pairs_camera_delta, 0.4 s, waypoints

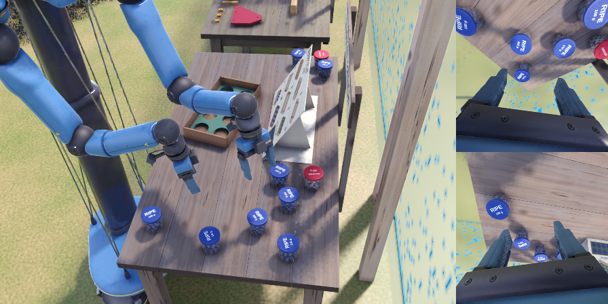R -110 90 1447, 28 66 70, -20 -67 72, 72. L 99 51 1419, 23 82 52, 83 -45 33, 81. Base. Camera 1304, -7 -70 -71

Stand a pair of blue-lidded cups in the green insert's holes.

R: position x=+0 y=+0 z=+0 | L: position x=+0 y=+1 z=+0 rotation rx=+0.0 ry=+0.0 rz=+0.0 | base forward=+3 left=-5 turn_left=-0.9
